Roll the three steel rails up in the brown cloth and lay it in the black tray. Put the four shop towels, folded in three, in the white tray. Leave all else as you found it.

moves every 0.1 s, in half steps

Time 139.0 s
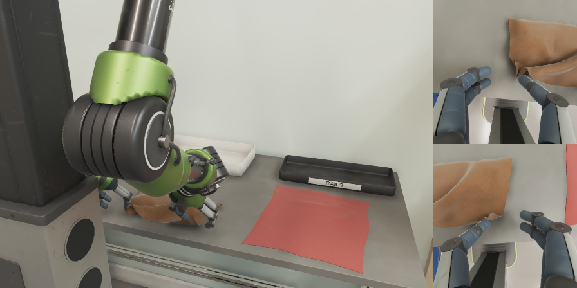C521 R489630451516589543595498469050t500466646i512533646m488533647e474536352 L431630472516589543595497470047t500533646i512469647m488469647e346538407

R517482493485496504500t500495500i500504500m500504500 L476480503484502506500
R518482498486492503500i500503500m500503500 L477478508481502506500t500502500i500498500m500498500
R520482502484488501500t500495500i500504500m500504500 L478478514480502508500
R521482505484486501500i500504500m500504500 L477478518480502508500t500502500i500498500m500498500
R520482509486486500500t500496500i500505500m500505500 L475478522480502508500
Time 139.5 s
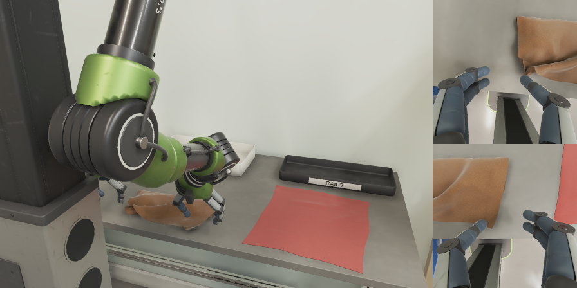C521 R493626451512593535597497475063t500459646i512539646m488539647e468537357 L426626473512594531595498469053t500536646i512466647m488466647e356538397

R520482514486486500500t500497500i500504500 L471476524477502508500t500502500i500498500m500498500
R519482518484484501500t500496500i500504500m500504500 L471474528477502508500
R521480522484484501500t500496500i500504500m500504500 L471474531477502508500i500498500m500498500
R522480525484484501500t500496500i500504500m500504500 L469474534479502510500
R524480529486486500500t500496500i500504500m500504500 L468472536479502510500t500502500i500498500m500498500
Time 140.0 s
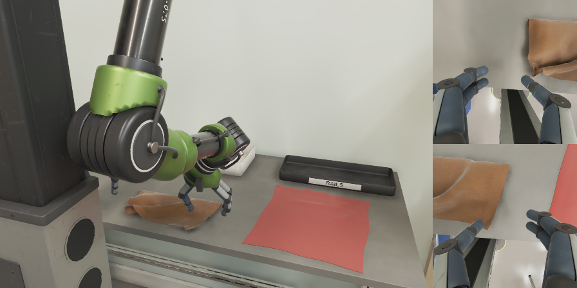C521 R496623454508596526599495485074t500454646i512545646m488545647e470541364 L420621478508598517595498468056t500537646i512464647m488464647e370541396

R524480532484486499500t500496500i500504500m500504500 L467472540478500511500
R522480535484486499500t500496500i500504500m500504500 L466470542478500511500
R523478538484484501500t500496500i500504500m500504500 L465470546478502511500i500499500
R521480539484486501500 L466470545479502510500
R517484529489490502500 L473478535484502506500
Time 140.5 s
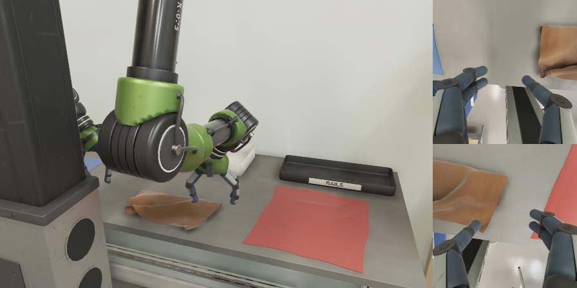C521 R501619461506598518600494496084t500449646i512550647m488550647e476547373 L414616486502600503594500467059t500539646i512463647m488463647e379546405

R509490518493494500500
hold
L497498501499500502500
hold
hold
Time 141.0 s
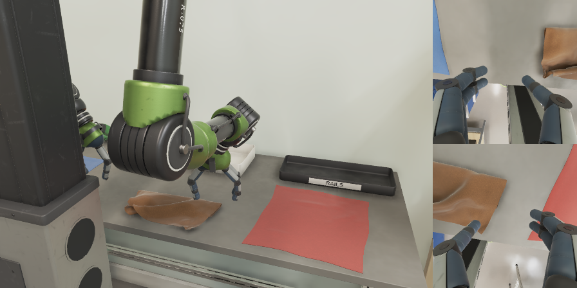C521 R501618462506599515600494498085t500448646i512550647m488550647e478548377 L412615488500600500594500467059t500539646i512462647m488463647e381548409

L517500497t500499500i500501500
L532502496m500501500
L548504494t500495499i500504500m500504499
L555506492t500497500i500503500m500503500
L561508489t500492499i500506499m500506499
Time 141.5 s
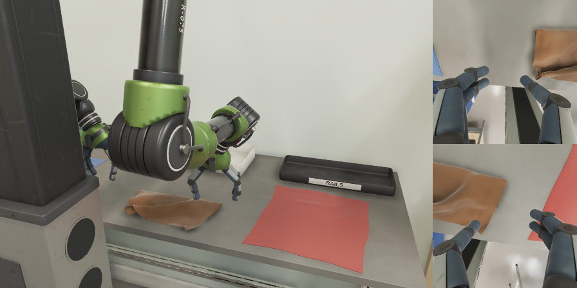C521 R501618462506599515600494498085t500448646i512550647m488550647e478548377 L419615487500600500594500467052t500535645i512465647m488466647e378548411

L564510488t500498500i500503500m500502500
L565512487t500494499i500505499m500505499
L565516487t500500501i500502500m500502500
L565518487t500497500i500502500m500503500
L565520487t500500501i500502501
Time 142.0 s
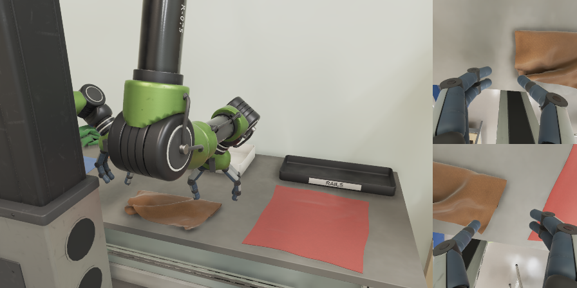C521 R501618462506599515600494498085t500448646i512550647m488550647e478548377 L430618485500600500594500467044t500531645i512470646m488470646e374549415

L562522485t500495499i500503500m500503500
L562522485t500498500i500502500
L559524482t500494499i500504500m500504500
L556526483t500488497i500510498m500509498
L553528480500498500500t500499500i500501500m500501500
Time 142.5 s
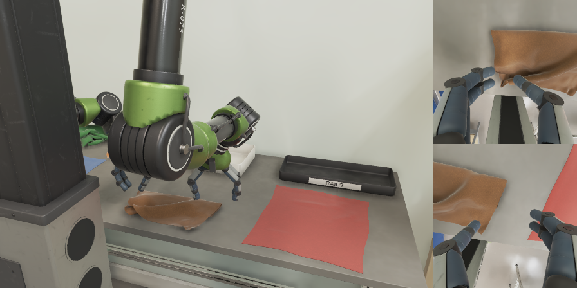C521 R501618462506599515600494498085t500448646i512550647m488550647e478548377 L443623482500600500594500467026t500521644i512477646m488477645e373550422

L547532481t500493498i500506499m500506499
L536534483t500504502i500499501m500500501
L525534485t500497500i500503500m500502500
L512536489t500504502i500499501m500498501
L507536490
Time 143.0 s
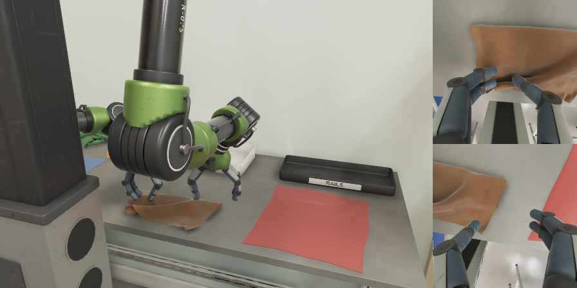C521 R501618462506599515600494498085t500448646i512550647m488550647e478548377 L449630479499600500595501468027t500522645i512478646m488478646e374551426

L501536491m500499501
L500534493
L499524494
L499514497
hold
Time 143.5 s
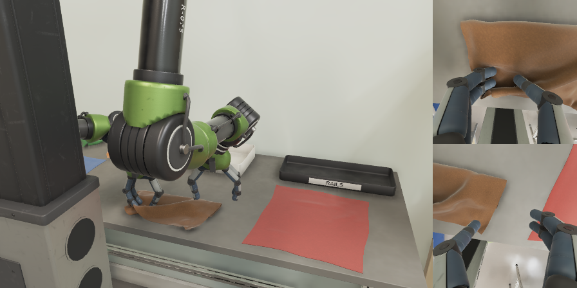C521 R501618462506599515600494498085t500448646i512550647m488550647e478548377 L450635479500600500595500468029t500524646i512478647m488477647e375551427

Li500499500
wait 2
L498500496
L495500494
L492502490
L491502489
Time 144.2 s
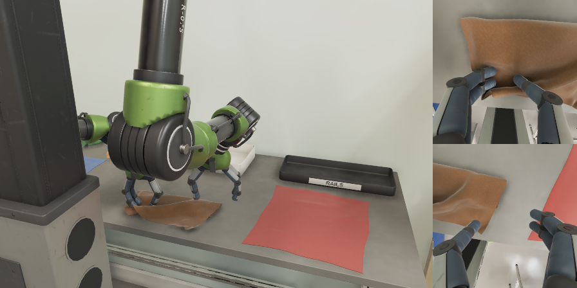C521 R501618462506599515600494498085t500448646i512550647m488550647e478548377 L449635478500600500595500468030t500524646i512477646m488477647e374551426

L489502488500502500500
L487502486
L487502486
L487502486
L489500488
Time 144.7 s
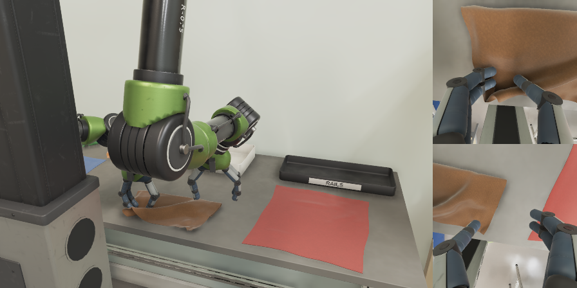C521 R501618462506599515600494498085t500448646i512550647m488550647e478548377 L447635476500600500594500467029t500524646i512477646m488477647e373550425

L489500488
L487500486
L486500488
L486500488
L486500488m500499500
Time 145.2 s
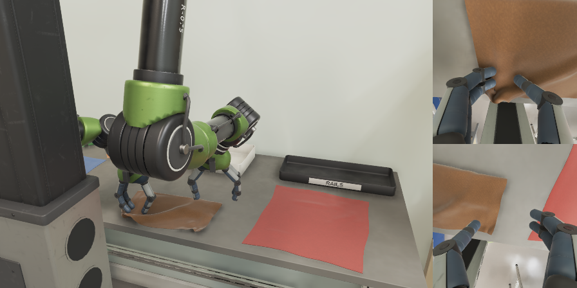C521 R501618462506599515600494498085t500448646i512550647m488550647e478548377 L445635473500600500594500467029t500524646i512477646m488478647e371550423

L486500488
L486500488
L486500488
L488500489
L487500491
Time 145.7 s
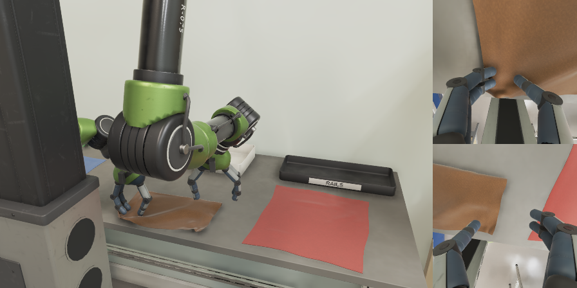C521 R501618462506599515600494498085t500448646i512550647m488550647e478548377 L442635471500600500594500467030t500524646i512477646m488477647e369549421

L485500490
L485500490
L485500487
L485500490
L485500490t500500499
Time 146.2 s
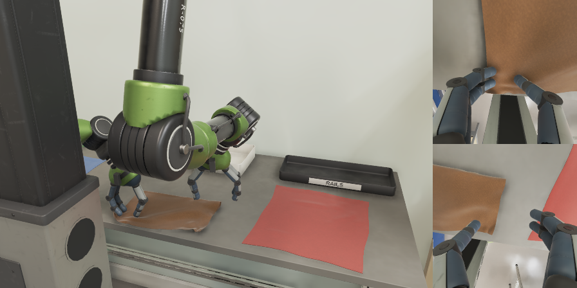C521 R501618462506599515600494498085t500448646i512550647m488550647e478548377 L440635470500600500594500467030t500524646i512477646m488477647e367548418

L485500490
L485500490
L485500490
L485500490t500499500
L485500490
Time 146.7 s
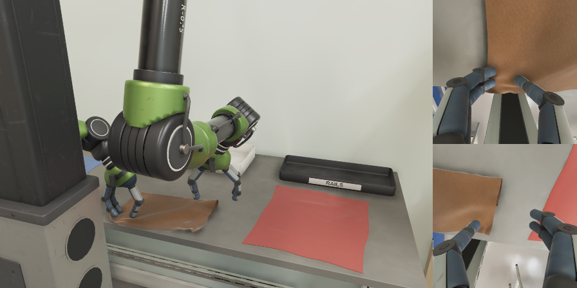C521 R501618462506599515600494498085t500448646i512550647m488550647e478548377 L437635468500600500594500467031t500525645i512477646m488477647e365547416

L485500490
L485500490
L484500491
L484500491
L484500491
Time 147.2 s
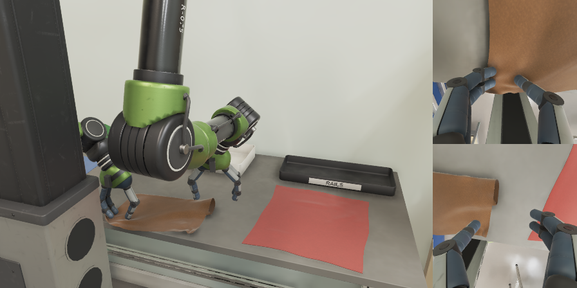C521 R501618462506599515600494498085t500448646i512550647m488550647e478548377 L434635467500600500594500467030t500525645i512477646m488477647e364547414

L483500493
L482500495
L482498495t500500501i500498501m500499500
L483496496m500498500
L485494497
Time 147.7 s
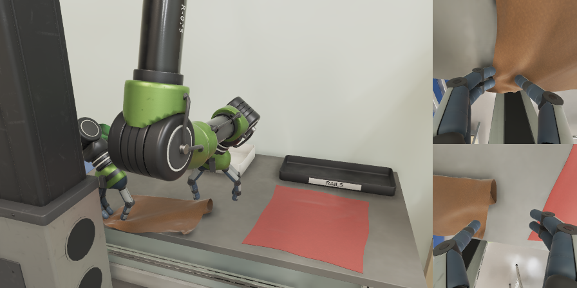C521 R501618462506599515600494498085t500448646i512550647m488550647e478548377 L432635466500600500594500467032t500526646i512476647m488476647e363546411

L487492498i500499500
L487490498
L488488499t500500499i500501499m500501500
L489488502t500501499i500499499m500499500
L489488502m500499500
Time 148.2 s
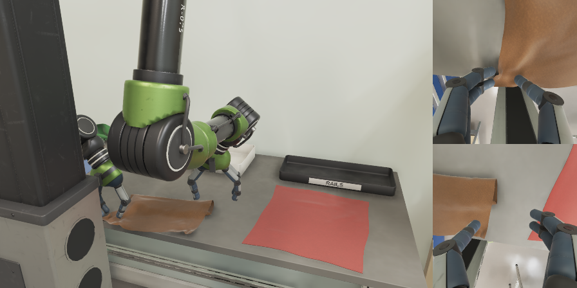C521 R501618462506599515600494498085t500448646i512550647m488550647e478548377 L429633466500600500594500467033t500525645i512476646m488475647e363545409

L490488500t500502500m500499500
L490486500t500501500
L492486502
L492488502
hold
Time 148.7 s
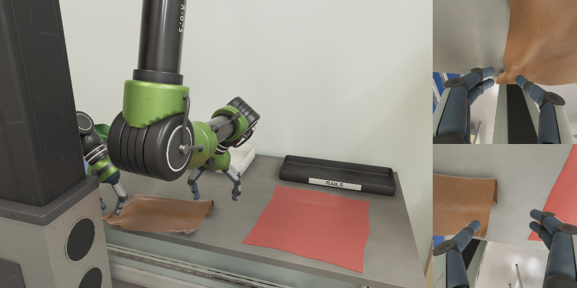C521 R501618462506599515600494498085t500448646i512550647m488550647e478548377 L427631466500600500594500467035t500526645i512475646m488474647e363544407

hold
hold
hold
L489486509t500501500i500499500m500499500
L475472522t500502500i500498500m500498500
L462460534
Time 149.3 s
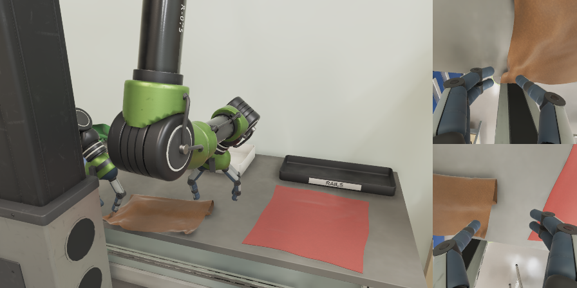C521 R501618462506599515600494498085t500448646i512550647m488550647e478548377 L426629467500600500594500467036t500527645i512474646m488474647e364544405

R501500498 L454452546t500502500i500498500m500498500
L448450554500500500500
L444448563
L442452569
L443454575
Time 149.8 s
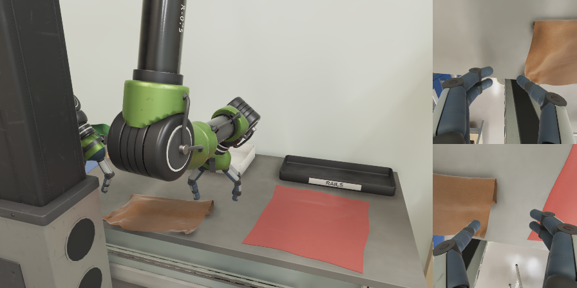C521 R502618462506599515600494498085t500448646i512550647m488550647e478548377 L415619479501600500594499467040t500529645i512472646m488472647e376545402

L444458578
L448462578
L451468573
L458474568
L470484547
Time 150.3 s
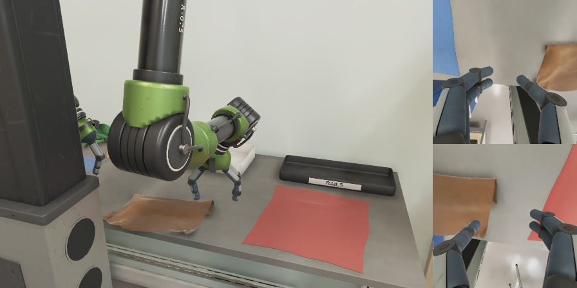C521 R502618462506599515600494498085t500448646i512550647m488550647e478548377 L406612493501600500594499467040t500529645i512472646m488472647e385549412

hold
L493496510500500500500
hold
hold
hold
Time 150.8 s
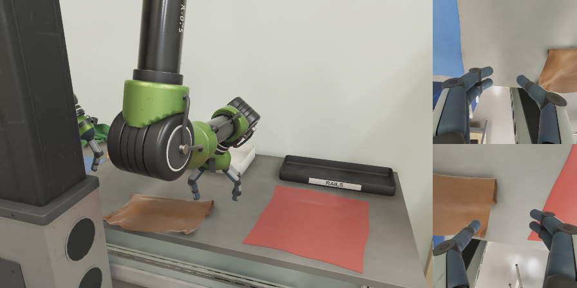C521 R501618462506599515600494498085t500448646i512550647m488550647e478548377 L404612495501600500594499467040t500529645i512472646m488472647e386550415

R489500505501492498500
R480500511501484498500
R471500517501476496500
R469500520501472496500
R466500520502468494500
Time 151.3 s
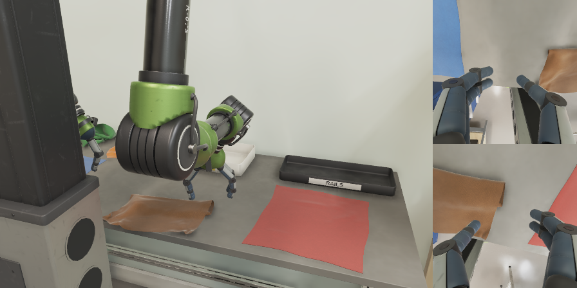C521 R497618465506598517599492509085t500448646i512550647m488550647e481548377 L404612495500600500594500467040t500529645i512472646m488472647e386550415

R464500521502466494500i500499500
R461502521500464493500i500499500
R460502523500462493500i500500501
R458502525501460491500i500501500
R458502525501458491500
